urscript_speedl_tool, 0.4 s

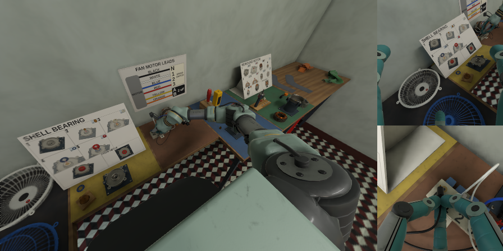R -203 606 510, -62 76 21, 60 27 75, 1, tips 0 -8 147, 8 4 147, -8 5 147. L -568 301 -137, 2 25 97, 98 -21 3, 142, tips 0 82 147, 71 -41 147, -71 -41 147. Base. Head -33 48. Camera 676, 0 74 67, 100 0 0

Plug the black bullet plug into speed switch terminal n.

speedl(in_tool([0.014, -0.007, -0.003, -0.13, -0.21, 0.03]), a=5) # right
rq_move(255) # right
set_thumb([0.000, 0.000, 0.000]) # right
set_index([0.000, 0.000, 0.000]) # right
set_middle([0.000, 0.000, 0.000]) # right
speedl(in_tool([0.000, -0.001, 0.000, 0.00, 0.00, 0.00]), a=5) # left
rq_move(0) # left
set_thumb([0.000, 0.000, 0.000]) # left
set_index([0.000, 0.000, 0.000]) # left
set_middle([0.000, 0.000, 0.000]) # left
set_base([0.000, 0.000, 0.000])
set_head([0.00, 0.00])
